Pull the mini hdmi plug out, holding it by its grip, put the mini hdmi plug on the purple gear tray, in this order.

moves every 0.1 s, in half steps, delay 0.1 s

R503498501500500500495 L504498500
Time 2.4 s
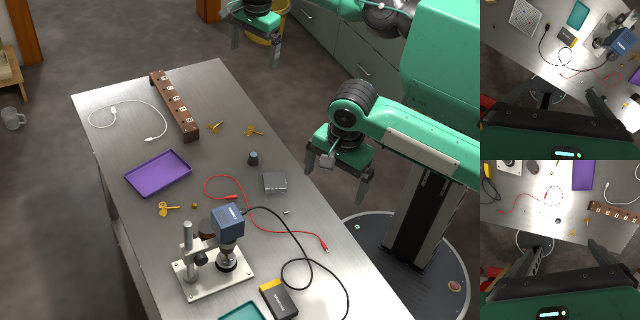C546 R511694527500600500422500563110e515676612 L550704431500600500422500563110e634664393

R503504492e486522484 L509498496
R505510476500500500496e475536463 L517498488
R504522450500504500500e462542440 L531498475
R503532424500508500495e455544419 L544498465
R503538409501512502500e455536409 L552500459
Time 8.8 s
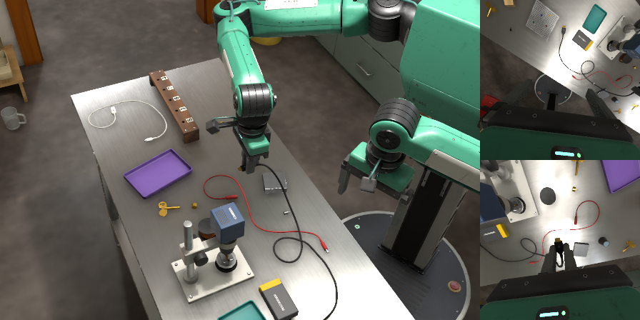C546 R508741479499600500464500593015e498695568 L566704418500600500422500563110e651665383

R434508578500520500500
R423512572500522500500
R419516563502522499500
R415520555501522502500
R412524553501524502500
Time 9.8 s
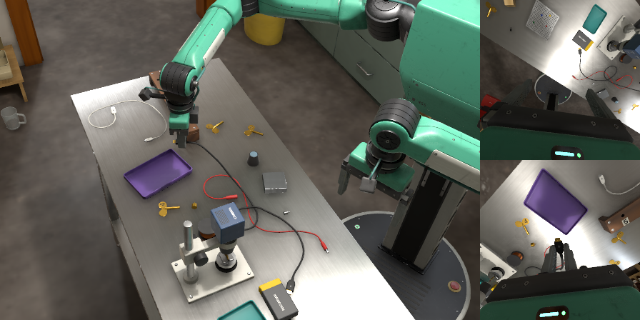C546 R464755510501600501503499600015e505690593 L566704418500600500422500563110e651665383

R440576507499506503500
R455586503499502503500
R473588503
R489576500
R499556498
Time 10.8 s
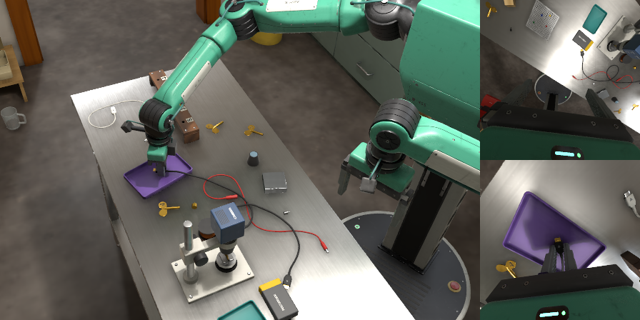C546 R450786511500600500508500600015e503701583 L566704418500600500422500563110e651665383

hold
hold
R503496501500500500523
hold
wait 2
R502494499
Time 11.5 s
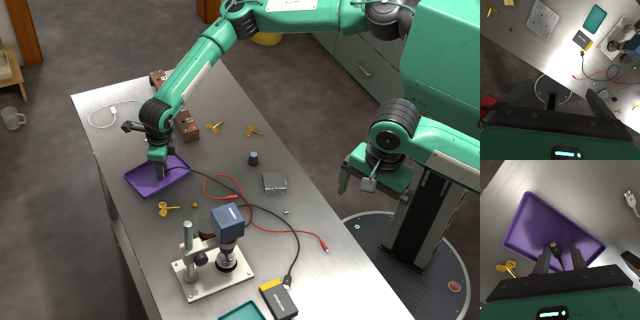C546 R450786511500600500508500600038e503701583 L566704418500600500422500563110e651665383

R502482499
R502464499
R503438501
R503418501
R504408498
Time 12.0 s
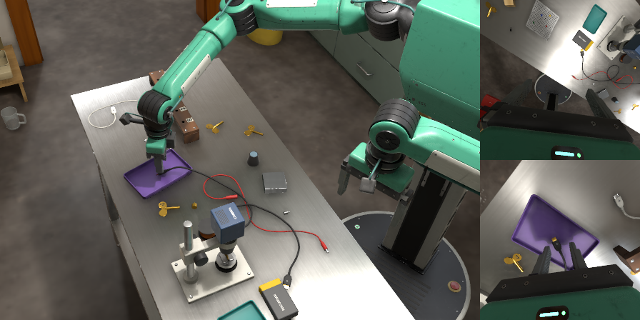C546 R450776512500600500508500600038e503698584 L566704418500600500422500563110e651665383

R504412498
R502430499
R503452501
R503476501
hold
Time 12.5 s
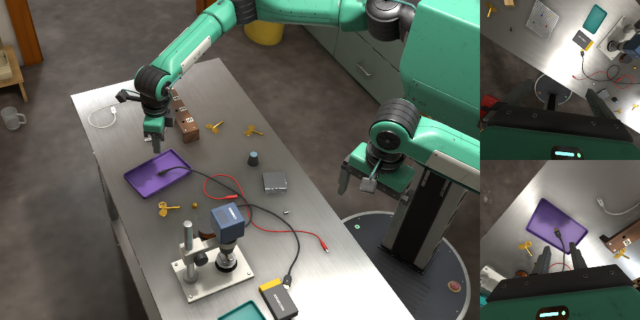C546 R450758512500600500508500600038e503692588 L566704418500600500422500563110e651665383

hold
hold
hold
hold
hold
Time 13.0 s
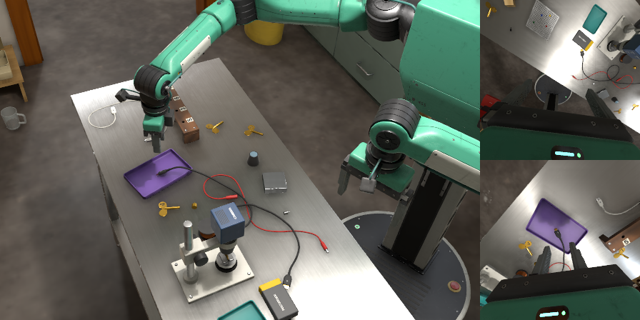C546 R450758511500600500508500600038e503692588 L566704418500600500422500563110e651665383

hold
hold
hold
hold
hold
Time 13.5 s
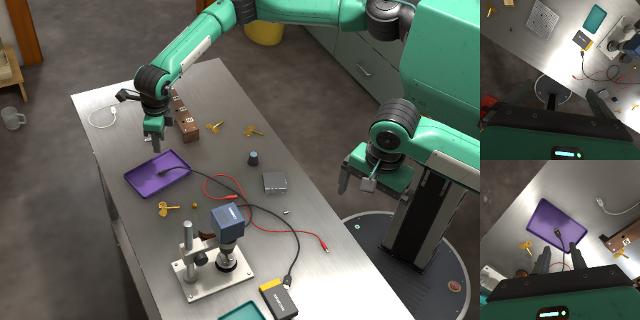C546 R450758511500600500508500600038e503692588 L566704418500600500422500563110e651665383

done
